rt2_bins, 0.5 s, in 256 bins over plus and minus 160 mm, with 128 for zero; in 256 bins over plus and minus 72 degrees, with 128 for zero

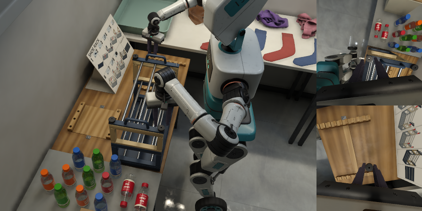R 420 -448 833, 1 0 -100, 88 -47 1, 29. L 349 302 1100, 0 0 -100, 98 20 -1, 38. Base. Camera 373 1164 2174, 0 -66 -75, -100 -4 4

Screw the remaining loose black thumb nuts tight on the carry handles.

0 106 156 156 128 128 165 255 128 128 128 128 128 128 180 128 128 128
